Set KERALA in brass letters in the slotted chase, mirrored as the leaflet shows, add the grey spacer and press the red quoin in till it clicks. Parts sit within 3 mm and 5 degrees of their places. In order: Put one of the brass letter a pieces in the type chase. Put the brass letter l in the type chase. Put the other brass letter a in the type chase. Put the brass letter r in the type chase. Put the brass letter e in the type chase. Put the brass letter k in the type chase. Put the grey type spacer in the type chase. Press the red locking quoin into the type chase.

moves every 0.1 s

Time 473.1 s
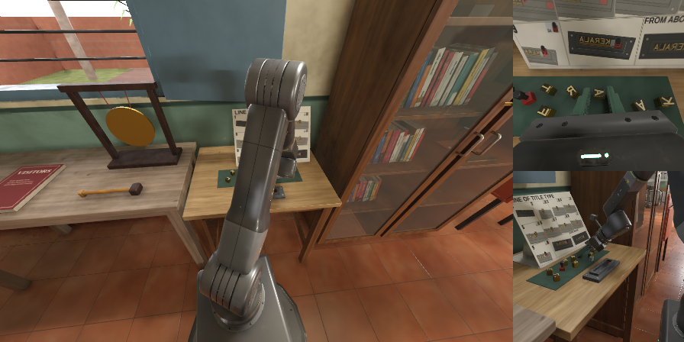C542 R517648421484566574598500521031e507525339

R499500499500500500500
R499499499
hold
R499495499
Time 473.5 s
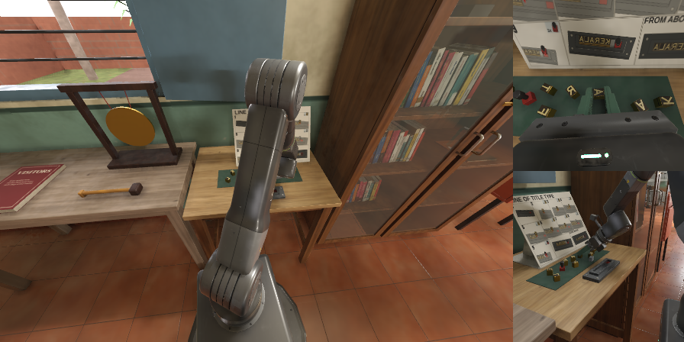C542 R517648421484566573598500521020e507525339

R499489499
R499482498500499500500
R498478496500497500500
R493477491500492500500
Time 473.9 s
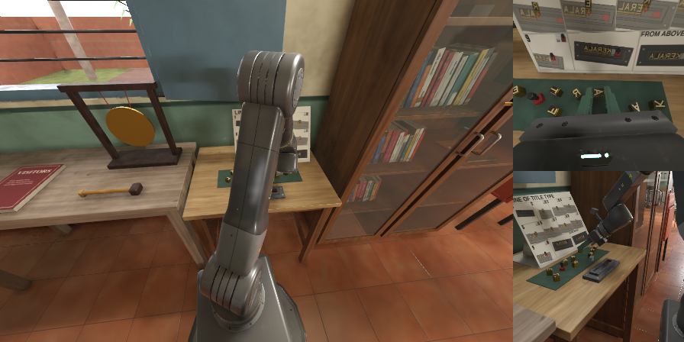C542 R516640420481566573597500524020e504522334

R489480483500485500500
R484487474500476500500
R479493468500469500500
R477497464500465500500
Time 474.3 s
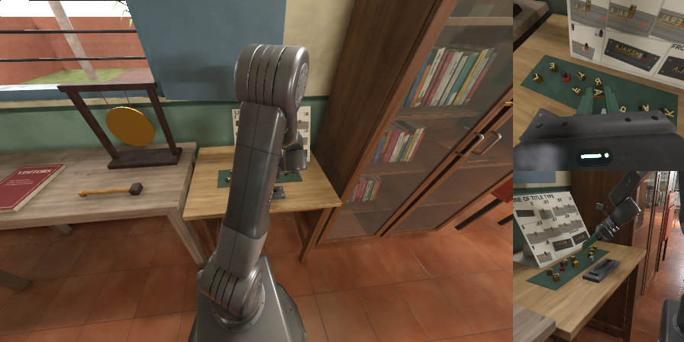C542 R509636409456566561581500558020e504519328

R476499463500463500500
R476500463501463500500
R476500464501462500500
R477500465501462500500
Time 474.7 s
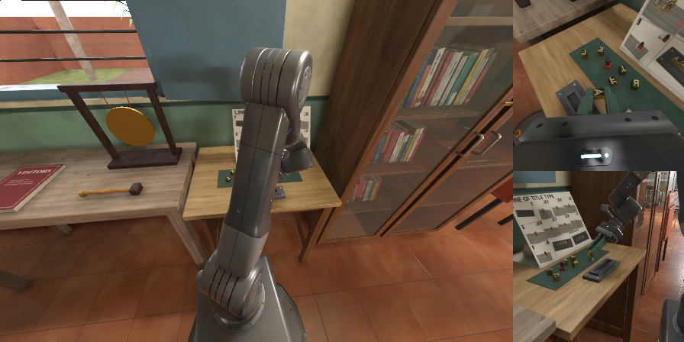C542 R500636395434566535545499589020e506520330

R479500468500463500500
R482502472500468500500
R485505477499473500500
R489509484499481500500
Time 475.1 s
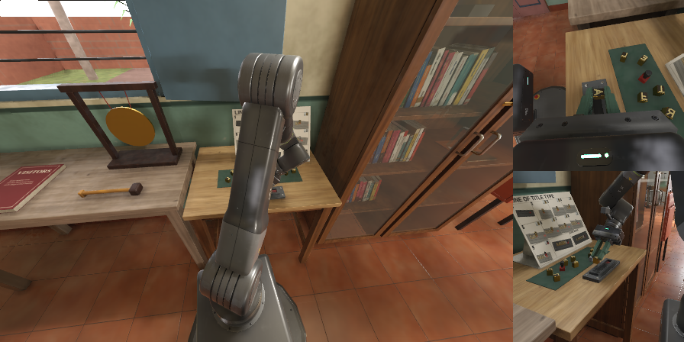C542 R492637382425566497496499600020e504523336

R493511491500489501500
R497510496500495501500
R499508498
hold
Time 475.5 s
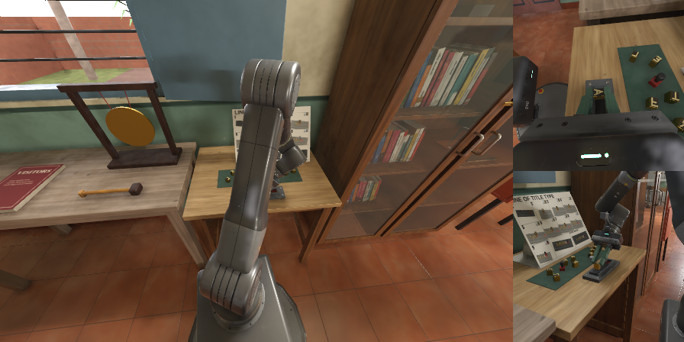C542 R491641381425566492489500599020e505526341

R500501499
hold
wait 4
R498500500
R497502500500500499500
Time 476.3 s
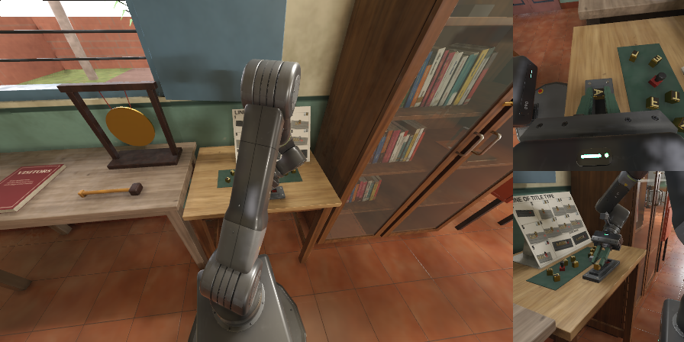C542 R491642381425566492489500599020e505526341

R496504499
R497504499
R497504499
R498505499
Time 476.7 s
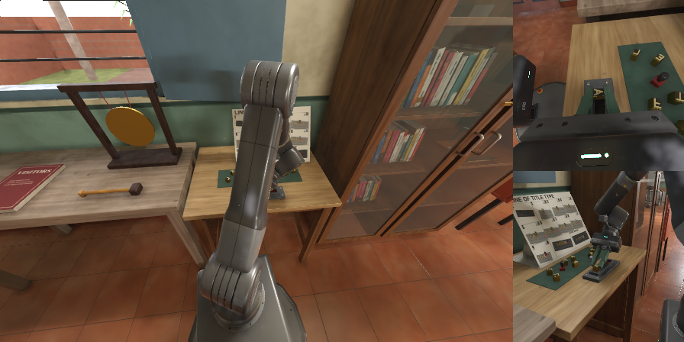C542 R490644381426566492489500599020e505527342

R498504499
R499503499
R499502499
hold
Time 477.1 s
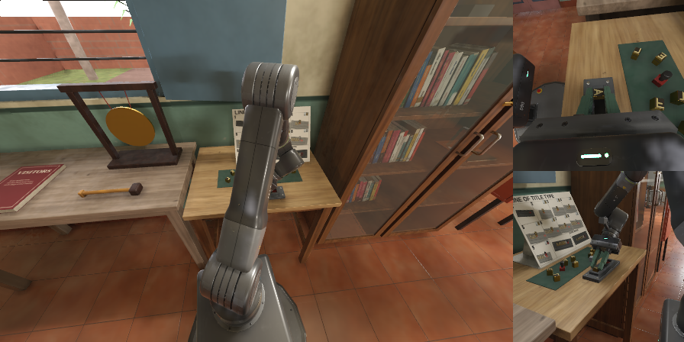C542 R490645381426566492489500599020e505527344

hold
R499500499500500500511
hold
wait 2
R499499499
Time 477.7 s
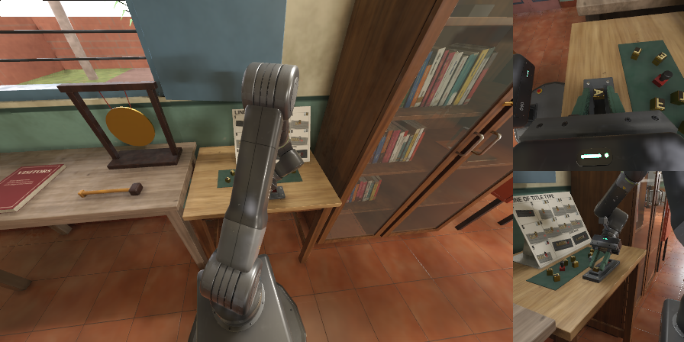C542 R489646381425566492489500599031e505528344

R499494499
R499489499500501500500
R499483500500503500500
R498481500498507501500
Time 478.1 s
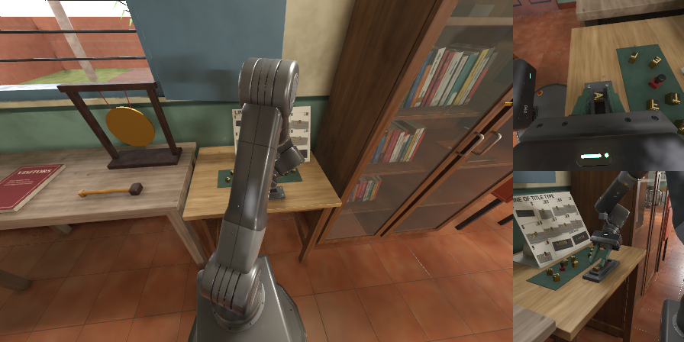C542 R489640381425566494492500600031e504525340

R496483501496514502500
R494488503494522504500
R492493504491530505500
R491497505490535506500
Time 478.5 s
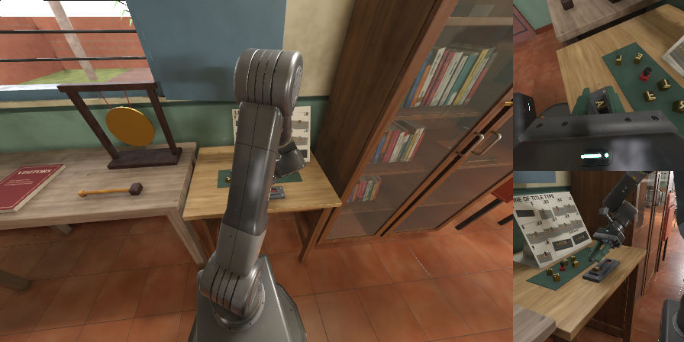C542 R487636382423562511522510597031e503521333

R490499506489537506500
R489499507490537505500
R487499507491537502500
R485500508492536499500
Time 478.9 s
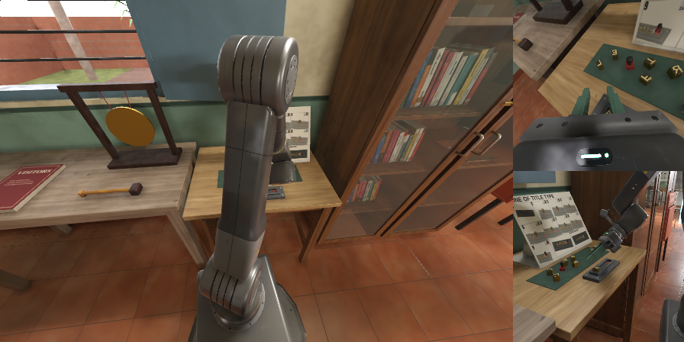C542 R482636386434562543568526569031e499516323

R483500510495534495500
R482500511498530490500
R482499510502522483500
R484499509505514478500
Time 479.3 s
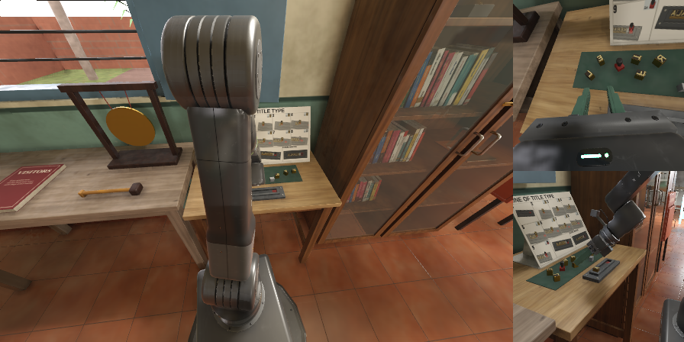C542 R474636391471571564595511530031e487511311

R486499509506508476500
R488499508507505476500
R488499509507504476500
R488499509507506479500
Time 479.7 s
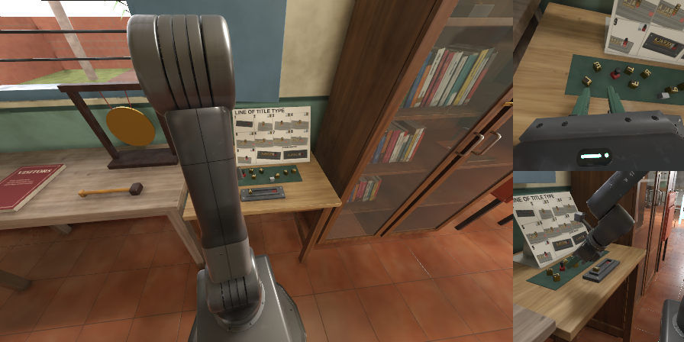C542 R469636395502569573595475521031e478511310

R486499510506515489500
R486500509506523499500
R488502508505530509500
R489505507504532515500
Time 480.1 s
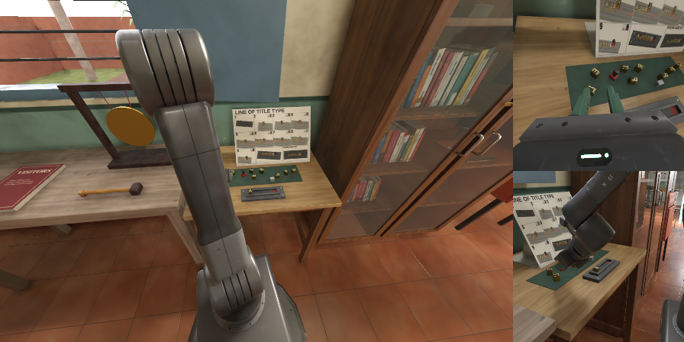C542 R463637398527564572596478484031e468514318

R491510506503529517500
R494513505502524516500
R496512503501516513500
R498509501501509508500
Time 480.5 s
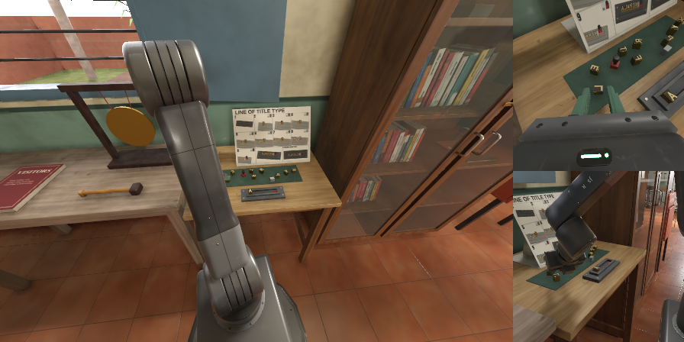C542 R460642400534569564589498455031e464518325

R499504500501504504500
R500501500500501501500
hold
hold
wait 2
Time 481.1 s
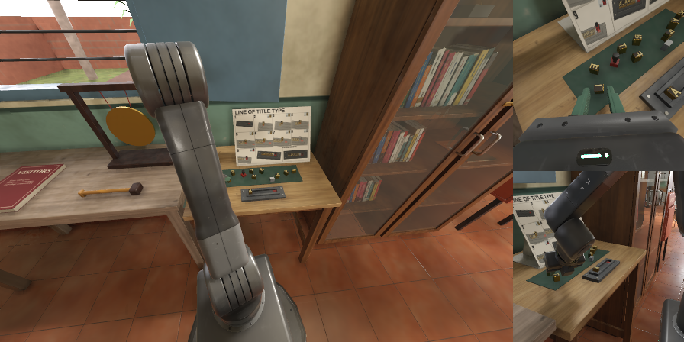C542 R460643400534569563588500453031e464518327

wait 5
R504505505
R507509510
R507511512
R506509510
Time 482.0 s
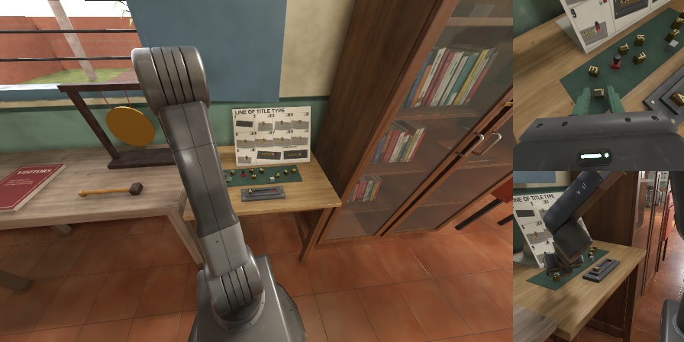C542 R462646403534569563588500453031e463520331

R504507506
R503504503
hold
hold
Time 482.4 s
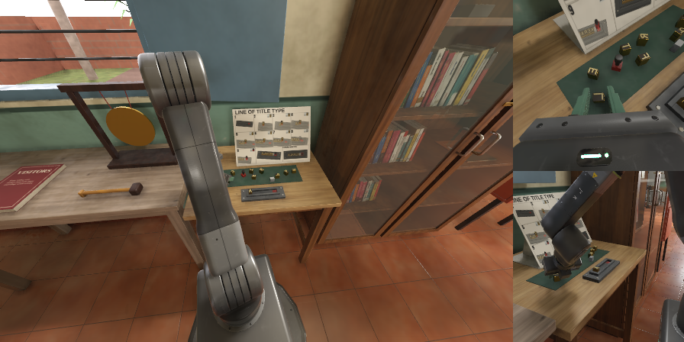C542 R463649406534569563588500453031e463522334

R500499500
hold
R500499500500501501483
hold
R501499499500500500500
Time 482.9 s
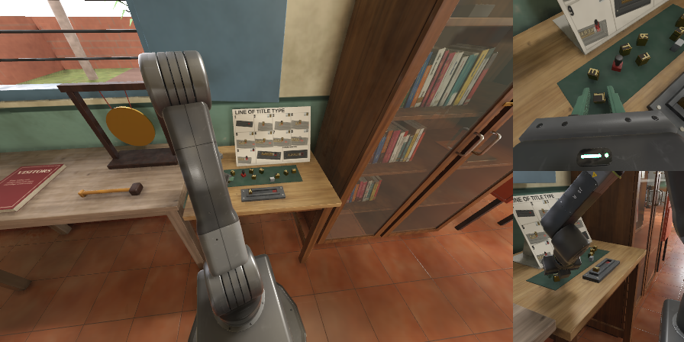C542 R463648406534570563588500452031e463522334

hold
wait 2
R500499499
R500495499
R500489499
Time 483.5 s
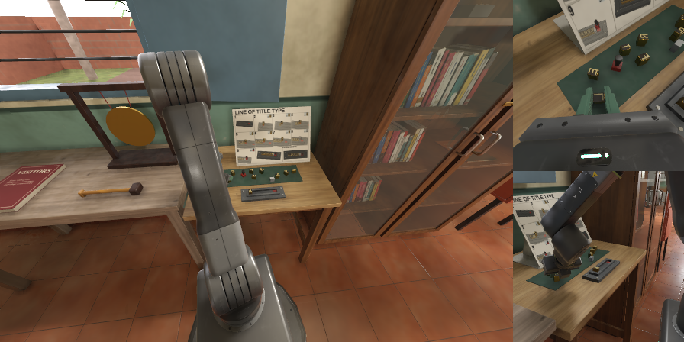C542 R463648406534570563588500452020e463521333

R502483498500501500500
R505479497501503500500
R514477491501509500500
R525479483500517500500
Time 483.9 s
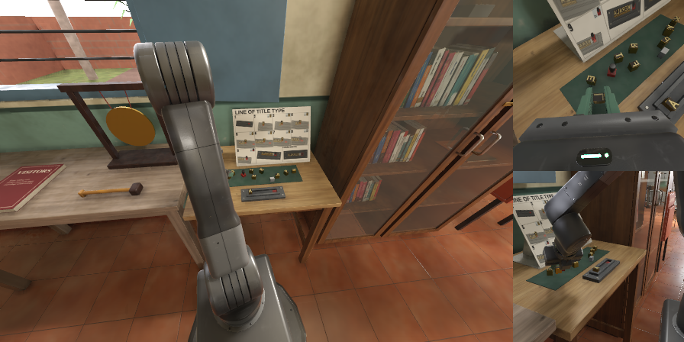C542 R466640404538569561585500447020e467518326

R536486475499525500500
R544493469500532500500
R547497467500536500500
R546500468500537500500
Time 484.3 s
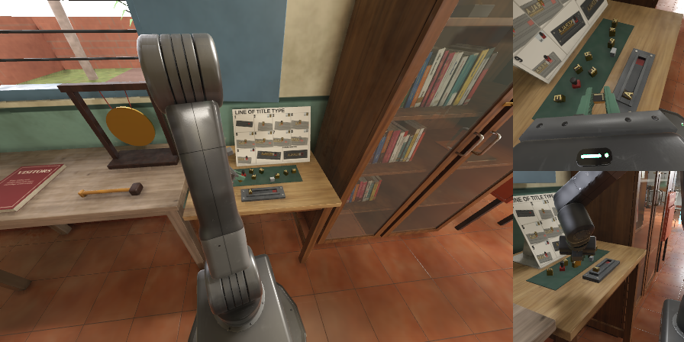C542 R483636393560570539554501416020e472516323

R540503472500534500500
R533506477499529500500
R522509484499520499500
R513512490500512499500
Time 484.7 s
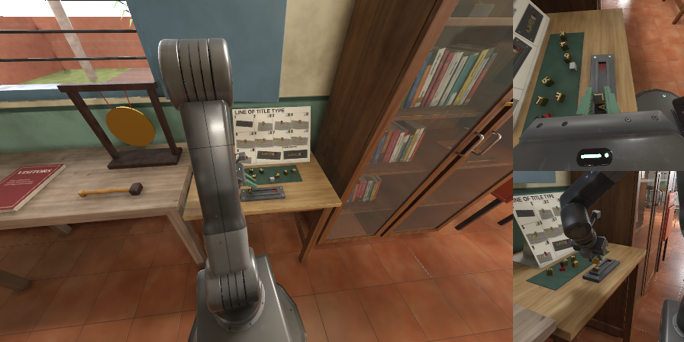C542 R497637383570570513518500402020e475518329

R505511495500506500500
R502509498
hold
R500501499
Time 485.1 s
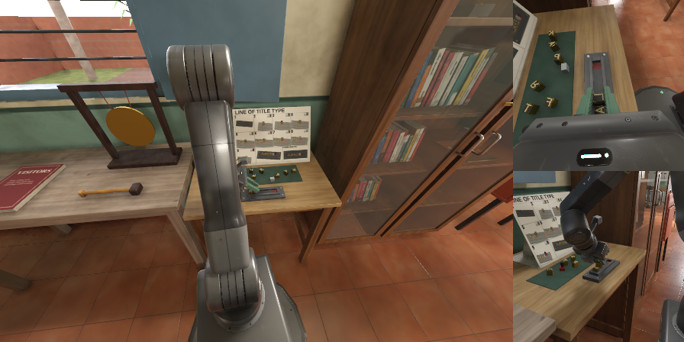C542 R499642382571570507510500401020e475520333

hold
hold
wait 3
R499501500
R498502500501500499500
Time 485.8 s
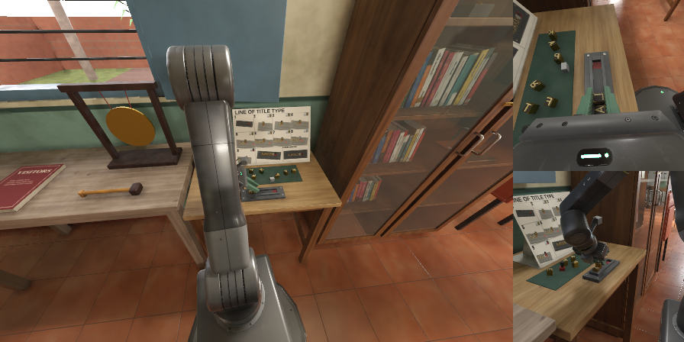C542 R498642382571570507510500401020e475520334

R498504500
R498505499500499499500
R498505499
R498504499
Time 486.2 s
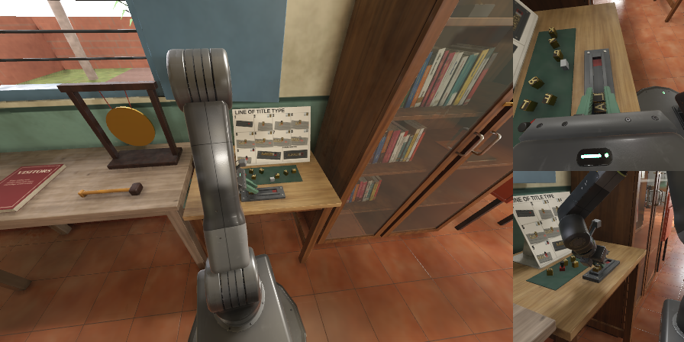C542 R498645382572569508511500401020e474521336

R499503499
R500503499
R500502499
hold
hold
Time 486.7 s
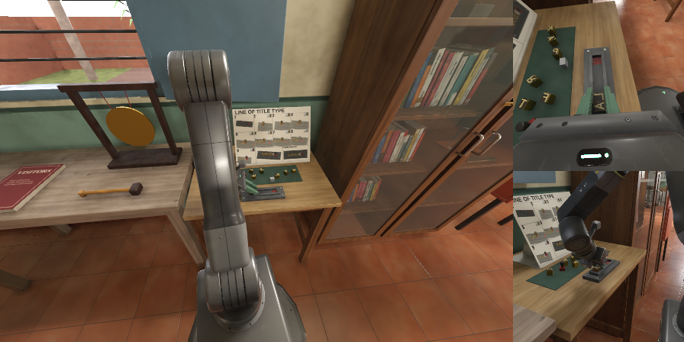C542 R497646382572569508511500401020e473522337

R500499499
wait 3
R500500500500500500511
hold
hold
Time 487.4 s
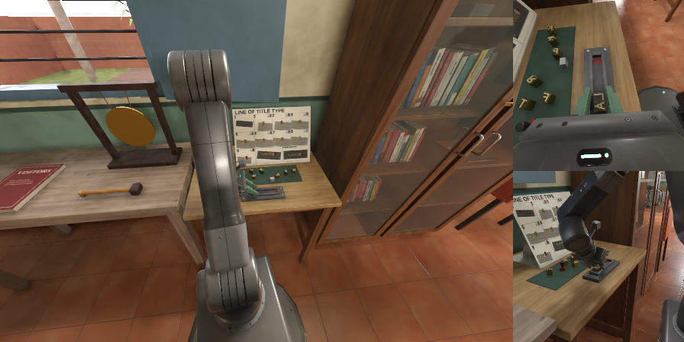C542 R497646382572569508511500401032e473522337

hold
R500498499
R500494499
R501489500
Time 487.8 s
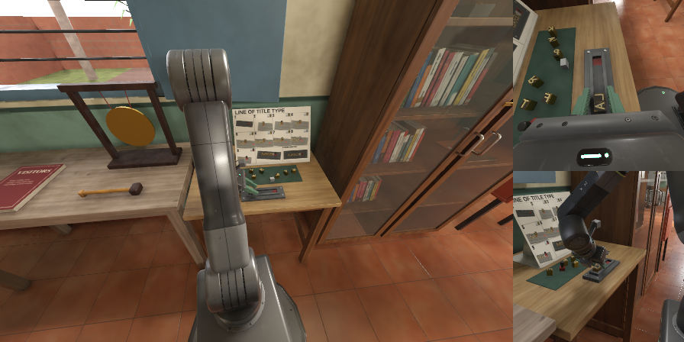C542 R497644382572569508511500401031e473521336

R505484504500498500500
R512481510500495500500
R524483521501491499500
R535488532501486499500
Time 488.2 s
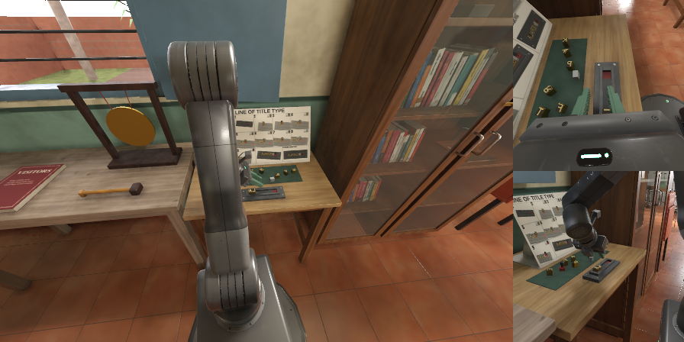C542 R503638387571569514518500402031e477518331

R544496541500482498500
R548503545501480498500
R546510544501481498500
R541513538501483498500
